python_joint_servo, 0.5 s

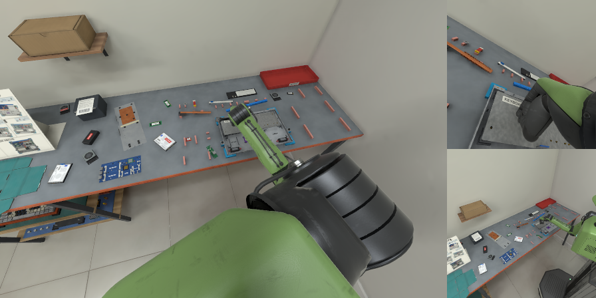R joints 8 26 103 -77 40, 526 -358 45, 7 -5 -100, 81 -58 9, 0, tips 21 44 80, 17 48 124, 6 43 74, -10 40 66. Torso joints 716. Base. Camera 108 -36 656, 44 -27 -86, -53 -85 0
arm.servo_j([0.140, 0.445, 1.798, -1.343, 0.694])
arm.gripper.move(0.000)
arm.move_thumb(0.021, 0.044, 0.080)
arm.move_index(0.017, 0.048, 0.124)
arm.move_middle(0.006, 0.043, 0.074)
arm.move_ring(-0.010, 0.040, 0.066)
torso.move(0.716)
base.move(0.000, 0.000, 0.000)

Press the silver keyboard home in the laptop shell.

arm.servo_j([0.140, 0.446, 1.802, -1.346, 0.695])
arm.move_middle(0.007, 0.043, 0.074)
torso.move(0.694)
base.move(0.000, 0.000, 0.001)
